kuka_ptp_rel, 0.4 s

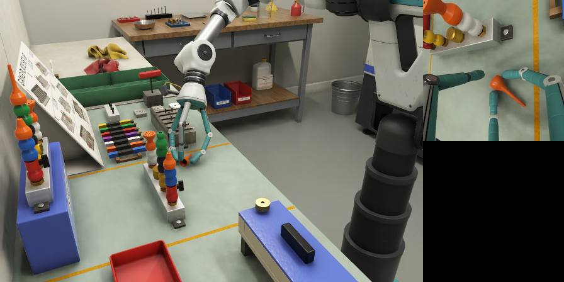R joints 84 91 -116 112 -71 26 -48, 454 -300 23, 43 47 -77, -52 -57 -63, 36, tips 0 -24 199, 21 12 199, -21 13 199. Torso joints 394. Base. Camera 796 452 510, -44 -77 -47, -87 50 -1

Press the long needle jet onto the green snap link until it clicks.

PTP_REL {A1 3.13, A2 -3.85, A3 3.35, A4 0.86, A5 -12.23, A6 10.81, A7 16.95}
GRIP(28.5)
SET_thumb({thumb_x 0.0, thumb_y 4.6, thumb_z 0.0})
SET_index({index_x -4.2, index_y -2.0, index_z -0.1})
SET_middle({middle_x 4.0, middle_y -2.9, middle_z -0.1})
